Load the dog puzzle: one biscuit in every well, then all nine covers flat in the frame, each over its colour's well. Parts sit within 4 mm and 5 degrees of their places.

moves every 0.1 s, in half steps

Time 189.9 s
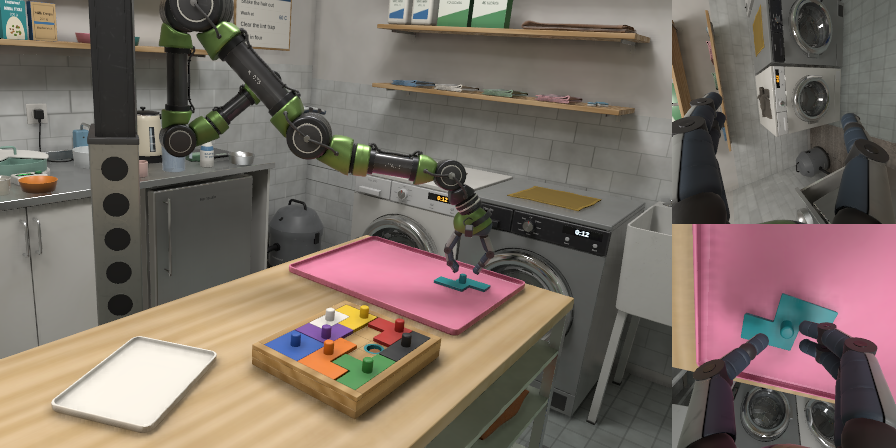C517 R592624585500600500403500524033t500474645i512525646m488524646e490551594 L486570751577544545462590478127t500575645i512426647m488426647e384577700

hold
hold
hold
R497514501498500499500t500505500i500496500m500496500
R494528501
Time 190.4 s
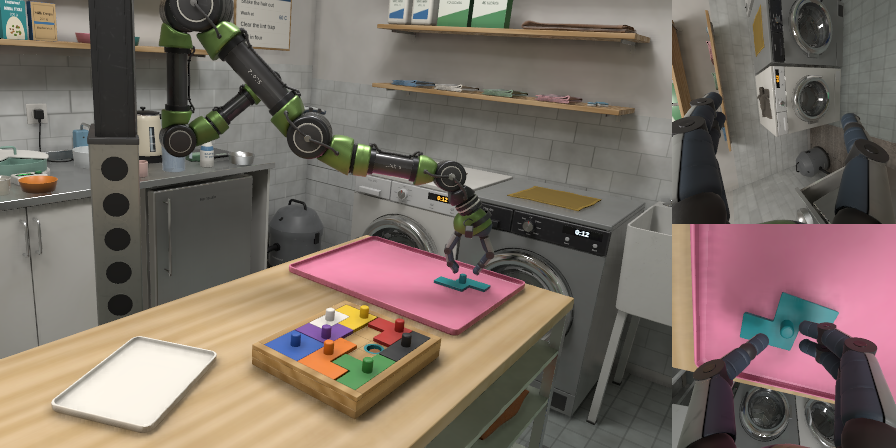C517 R593625585500600501403500524032t500475645i512524646m488524646e491551594 L486570751577544545462590478127t500575645i512426647m488426647e384577700

R494532501t500505500i500496500m500496500
R497526501t500505500i500496500m500496500
R497514501t500505500i500496500m500496500
Rt500505500i500496500m500496500
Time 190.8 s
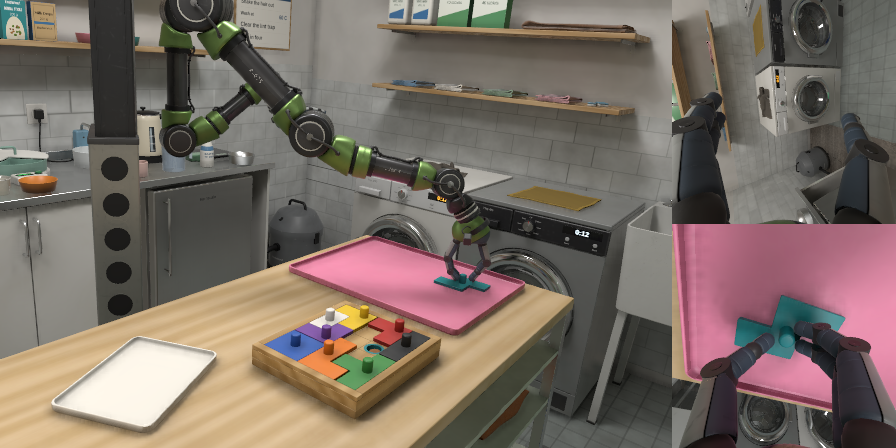C517 R592629585500600500403500524021t500481645i512520646m488519646e492550594 L486570751577544545462590478127t500575645i512426647m488426647e384577700

Rt500505500i500496500m500496500
Rt500505500i500496500m500496500
Rt500505500i500496500m500496500
Rt500505500i500496500m500496500
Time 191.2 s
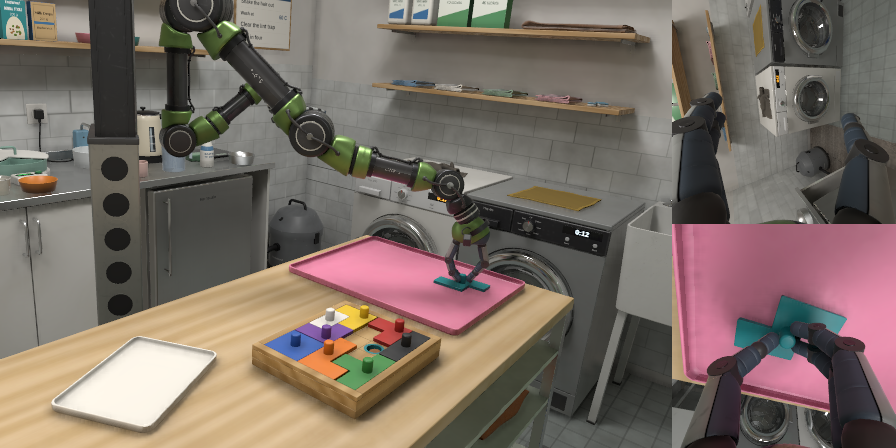C517 R592630585500600500403500524010t500487646i512515647m488514647e492550594 L486570751577544545462590478127t500575645i512426647m488426647e384577700

Rt500501500i500500501m500499500
Rt500508496i500494498m500494498
Rt500516491i500487494m500488494
R497496501t500522488i500483492m500483492
R498484499t500520490
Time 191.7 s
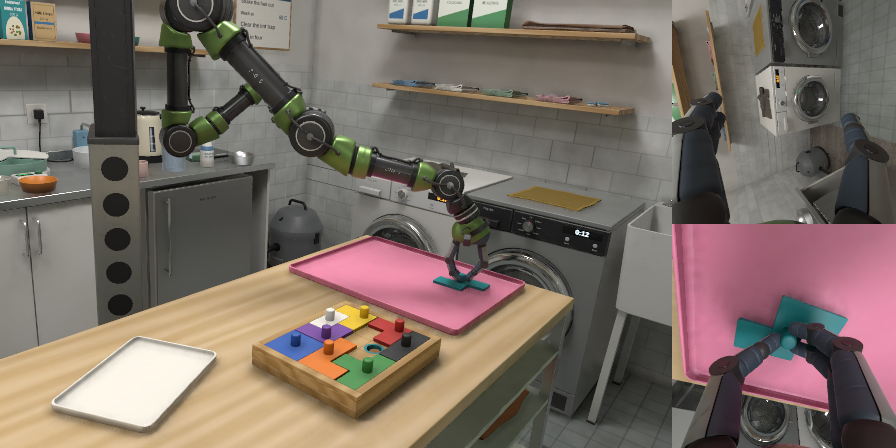C517 R592630585500600500403500524006t500490644i512513646m488513646e492550594 L486570751577544545462590478127t500575645i512426647m488426647e384577700

R497470498500502500500t500519490i500484493
R489444485500508500500
R474422467500514500500
R450412434499528502500
